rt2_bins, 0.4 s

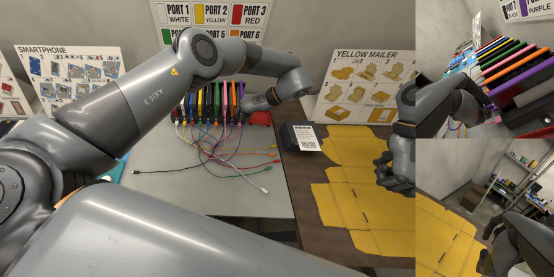R 383 -378 175, 2 -8 -100, -98 -20 -1, 8, tips 17 29 108, 25 63 109, 6 44 75, -13 40 66. L 565 15 91, 11 12 -99, 35 -93 -8, 0, tips 16 -38 123, 24 -55 125, 6 -53 124, -14 -43 56. Base. Head 18 58. Camera 115 21 577, 51 17 -84, 31 -95 0

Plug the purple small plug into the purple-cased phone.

0 128 128 128 128 128 128 233 128 128 128 128 128 128 128 128 128 128 128 128 134 130 128 128 128 128 255 129 124 125 127 130 126 128 130 126 128 128 128 128 128 128 128 128
